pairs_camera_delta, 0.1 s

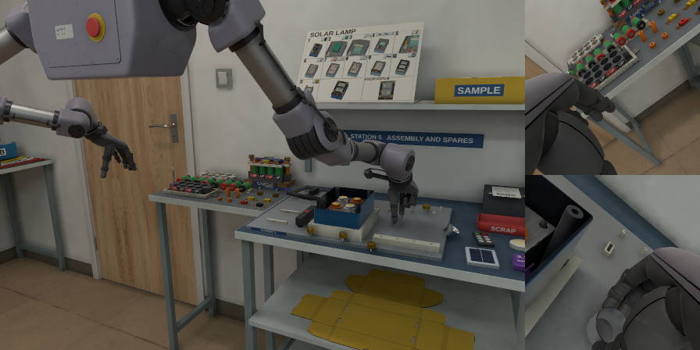R 401 125 1189, 3 97 23, 47 -22 86, 30, tips 14 25 124, 23 70 125, 5 70 125, -11 40 59, -27 38 54. L -469 -14 1288, 3 97 23, -48 22 -85, 96, tips 15 12 123, 26 -105 124, 5 -106 125, -16 -106 122, -40 -102 103. Base. Camera 451, -3 -97 -23

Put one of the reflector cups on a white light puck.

R: position x=-17 y=-34 z=-10 rotation rx=+0.1 ry=+1.8 rz=+0.4 grip=-15 thumb thumb_x=+1 thumb_y=+9 thumb_z=-2 index index_x=+0 index_y=-4 index_z=-1 middle middle_x=+0 middle_y=-3 middle_z=-1 ring ring_x=+0 ring_y=+0 ring_z=-1 little little_x=+0 little_y=+0 little_z=-1 | L: position x=+0 y=+0 z=+0 thumb thumb_x=+0 thumb_y=+0 thumb_z=+0 | base forward=+0 left=+0 turn_left=+0.0
